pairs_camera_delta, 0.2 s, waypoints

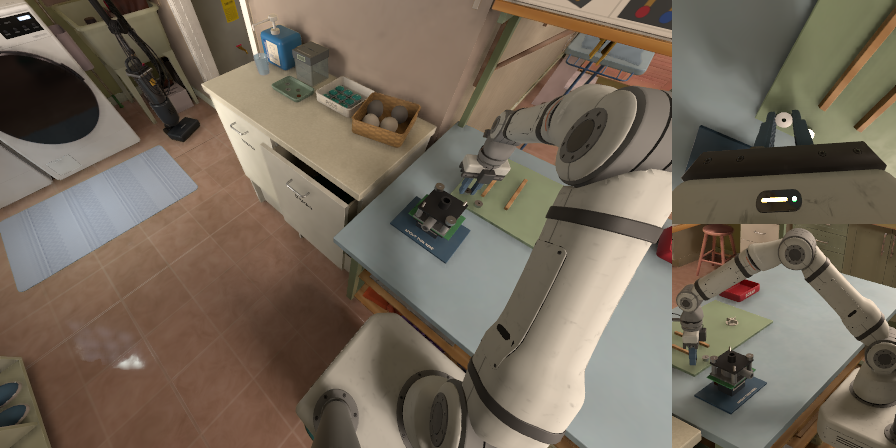R 414 -107 758, 0 53 85, 99 11 -7, 23. Base. Camera 626, 0 -53 -85

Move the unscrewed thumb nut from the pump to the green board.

position x=-1 y=+6 z=+11 rotation rx=+0.1 ry=+0.1 rz=-0.1 grip=-3 | base forward=+0 left=+0 turn_left=+0.1
